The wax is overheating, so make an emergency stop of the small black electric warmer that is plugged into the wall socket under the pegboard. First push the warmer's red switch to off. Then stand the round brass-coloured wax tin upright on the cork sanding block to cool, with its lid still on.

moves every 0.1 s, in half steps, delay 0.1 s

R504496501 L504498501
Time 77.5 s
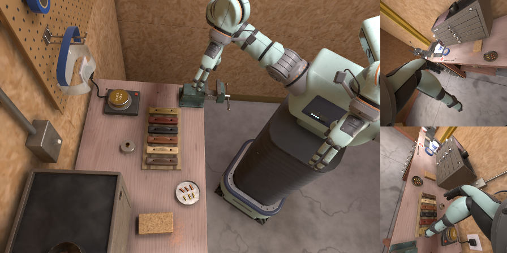C560 R532660383500600500444500417081t513490603i518589604m503590605e546662459 L595639318500600500556500583081t513510603i518411604m503411605e679605311

Rt500499500i500502500
Rt500493497i500508496m500505498
Rt499487493i500515491m500512493
Rt500482488i500519487m500516489
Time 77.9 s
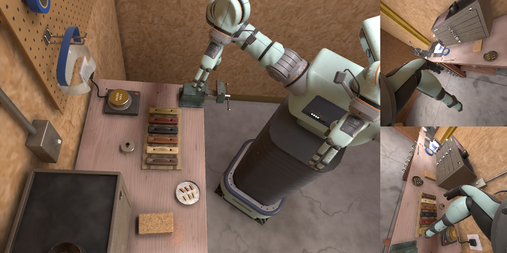C560 R532660383500600500444500417081t512488603i518590604m503590605e546662459 L595639318500600500556500583081t513510603i518411604m503411605e679605311

Rt499485488m500516488
Ri500512489m500511491
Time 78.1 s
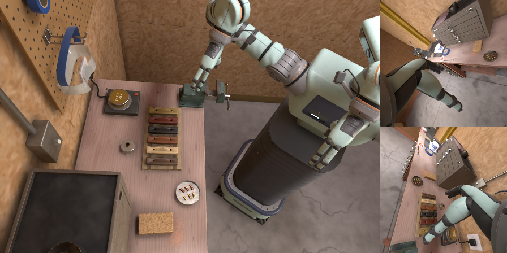C560 R532660383500600500444500417081t512478598i518600599m503599600e546662459 L595639318500600500556500583081t513510603i518411604m503411605e679605311

Ri500505495
Rt501498498m500503498
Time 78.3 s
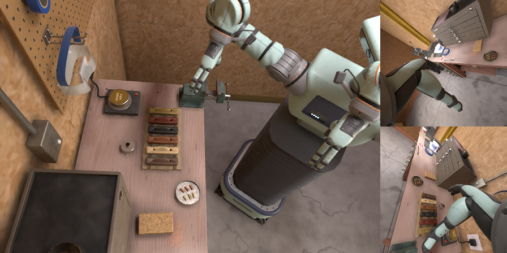C560 R532660383500600500444500417081t512471591i518608592m503608593e546662459 L595639318500600500556500583081t513510603i518411604m503411605e679605311

Rt501500500i500498501m500500501
R495504503500498500500t501505505i500492506m500494505
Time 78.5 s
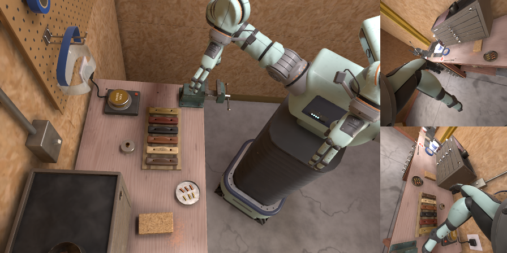C560 R532660383500600500444500417081t512469589i518611590m503610591e546662459 L595639318500600500556500583081t513510603i518411604m503411605e679605311

R483512507500496500500t501510508i500487509m500488509
R466526511502492500500t500511509i500488509m500488509
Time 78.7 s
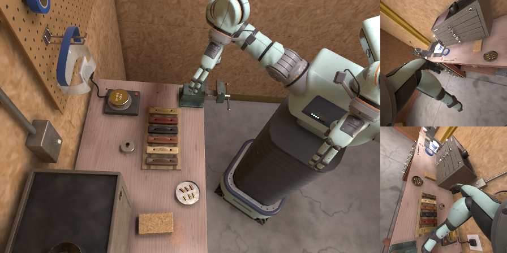C560 R531661383500600500444500417081t512470590i518608591m503609592e546662460 L595639318500600500556500583081t513510603i518411604m503411605e679605311

R447538516504488501500i500496504m500495504
R434550520504484499500i500498501m500498501
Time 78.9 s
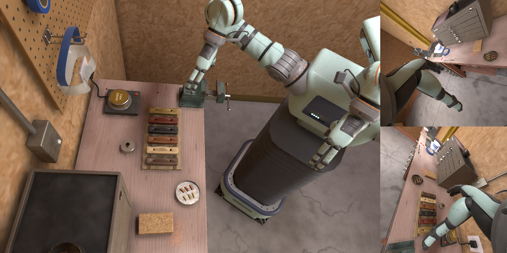C560 R527664384501600501447501415081t513477596i518600597m503601599e546665461 L595639318500600500556500583081t513510603i518411604m503411605e679605311

R428556523504480499500t500503501i500494502m500496501
R424558523504478501500t500495496i500498501m500498501
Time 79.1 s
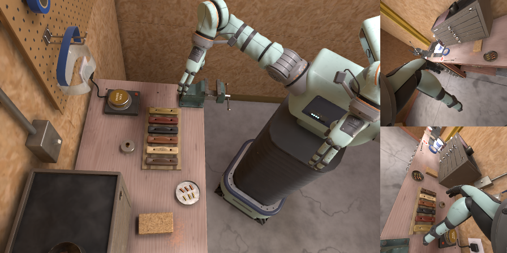C560 R520669386501600502452503412081t513481599i518599599m503599600e547669462 L595639318500600500556500583081t513510603i518411604m503411605e679605311

R422558522506478501500t500499499 L504496501
R424558523506476499500t500506503i500498501m500498501
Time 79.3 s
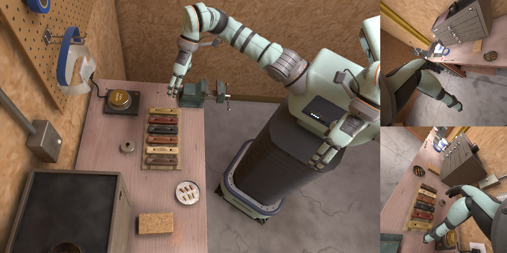C560 R511676389502600504460504409081t513481599i518595600m503597601e546672462 L595639318500600500556500583081t513510603i518411604m503411605e679605311

R424558523506476501500t501522507i500488503m500493501
R424560523506478501500t500502501i500501500m501500500
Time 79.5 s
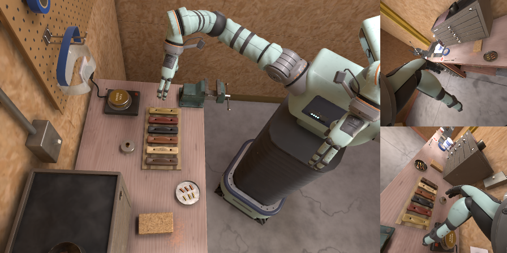C560 R502683391502600507468507405081t513480598i518596600m503597601e545674461 L595639318500600500556500583081t513510603i518411604m503411605e679605311

R426560521504478501500t500505501i500496502m500498501
R428562519504478501500t500490496i500507498m500504499
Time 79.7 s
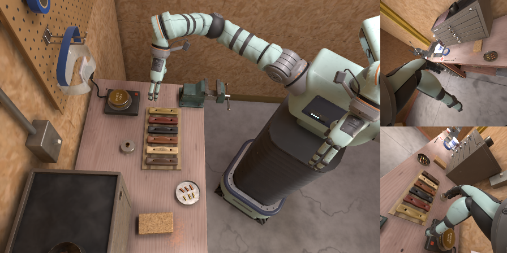C560 R493690394502600509477509403081t513492603i518590602m503593602e544674458 L595639318500600500556500583081t513510603i518411604m503411605e679605311

R430566520506478501500e472506455
R439566517504482501500e471522449 Le496502501
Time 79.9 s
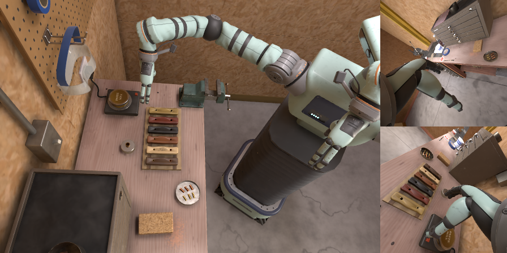C560 R485698396502599510485511402081t513489602i518592602m504595602e541674455 L595639318500600500556500583081t513510603i518411604m503411605e679605311

R450562511504486501500t500497499m500501500
R467552505504490503500
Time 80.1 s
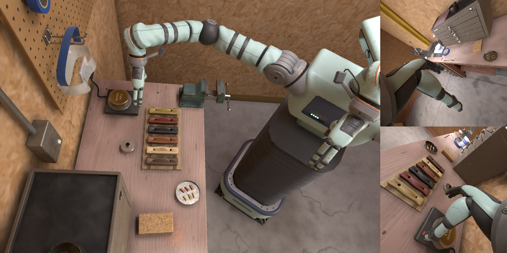C560 R478706398502599512492512401081t513483599i518596600m504597601e538676449 L595639318500600500556500583081t513510603i518411604m503411605e679606311

R484536502
R496518501
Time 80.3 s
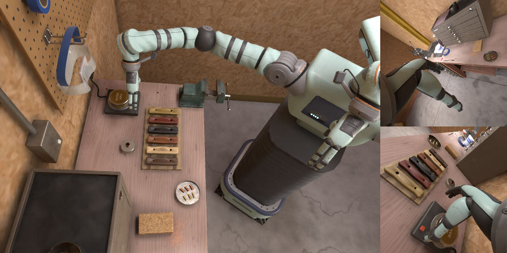C560 R473713399501599513497513401081t513482599i518596600m504597601e536679445 L595639318500600500556500583081t513510603i518411604m503411605e679605312

hold
hold
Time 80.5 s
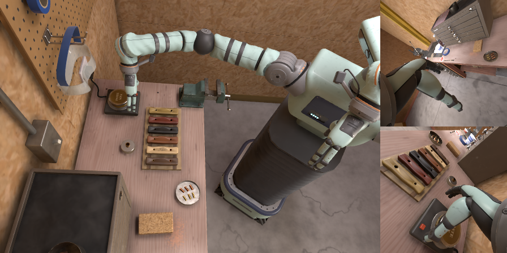C560 R472715399501599514497514401081t513482599i518596600m504597601e536681444 L595639318500600500556500583081t513510603i518411604m503411605e679605312

hold
hold
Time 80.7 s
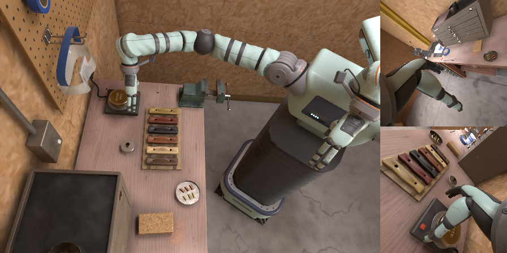C560 R472715399500599514497514401081t513482599i518596600m504597601e536681444 L595639318500600500556500583081t513510603i518411604m503411605e679605312

hold
hold
R506492503
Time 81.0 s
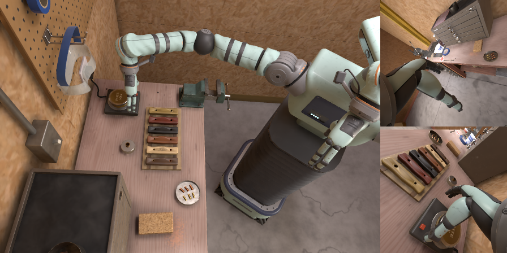C560 R472715399500599514497514401081t513482599i518596600m504597601e536681444 L595639318500600500556500583081t513510603i518411604m503411605e679605312

R508492503
hold
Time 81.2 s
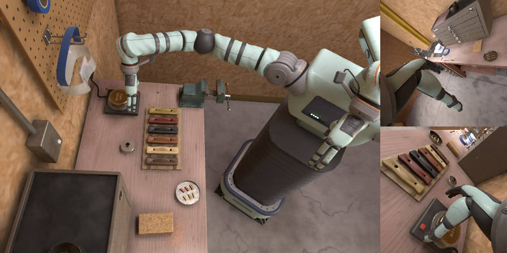C560 R472715399500599514497514401081t513482599i518596600m504597601e536681444 L595639318500600500556500583081t513510603i518411604m503411605e679605312

hold
hold
R502508500
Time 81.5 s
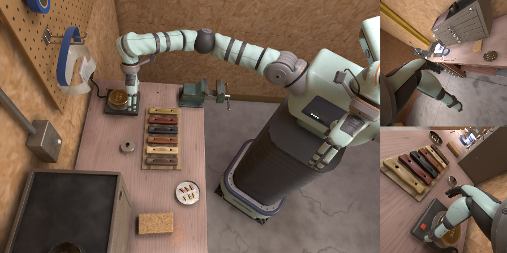C560 R472715399500599514497514401081t513482599i518596600m504597601e536681445 L595639318500600500556500583081t513510603i518411604m503411605e679605312

R502520500
R502532500
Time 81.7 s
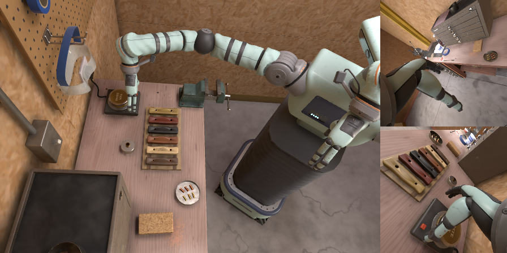C560 R472716399500599514497514401081t513482599i518596600m504597601e536681444 L595639318500600500556500583081t513510603i518411604m503411605e679605312

R502538500
R502530498
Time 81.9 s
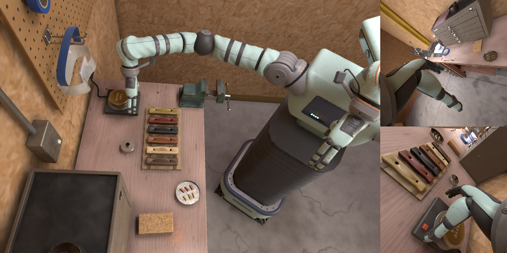C560 R472720399500599514497514401081t513482599i518596600m504597601e536683444 L595639318500600500556500583081t513510603i518411604m503411605e679605312

R504520499t500503502i500497502m500497502
R504508499t500508504i500492504m500492504
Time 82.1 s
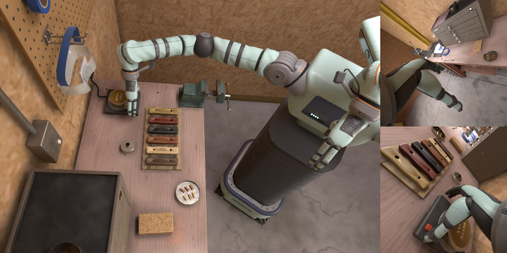C560 R472724399500599514497514401081t513482599i518596600m504597601e536686444 L595639318500600500556500583081t513510603i518411604m503411605e679605312

R505498497t500511505i500488505m500488504
R503494494t500511504i500489504m500488503
